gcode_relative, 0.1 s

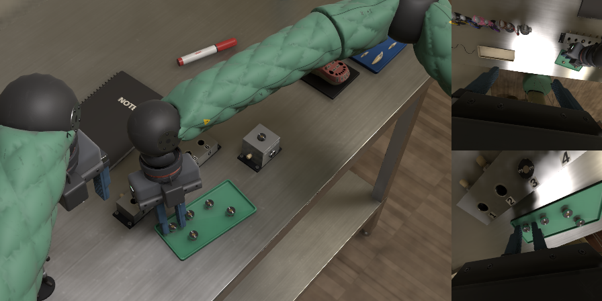R 675 140 25, -25 8 -97, -31 -95 0, 21. L 645 345 306, 0 0 -100, 0 -100 0, 110. Camera 152 577 1147, 41 -44 -80, -70 -72 4

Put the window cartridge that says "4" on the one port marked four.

T1 G91 G1 X0.0 Y0.0 Z0.0 A0.0 B0.0 C0.0 S0.4
